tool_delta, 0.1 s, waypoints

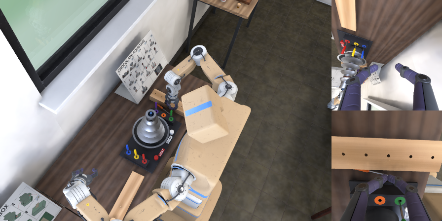R 114 1585 938, 0 100 0, 87 0 -49, 0, tips 0 -5 146, 0 8 147. L -313 1342 429, -1 77 64, -100 0 -1, 39, tips 0 28 146, 0 -28 147. Base. Camera 1647, 4 87 50, 100 -5 0

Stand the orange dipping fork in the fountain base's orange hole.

R500500520501499500500t500502498i500496498 L500501500499500500499t500500500i500500500 B500501500
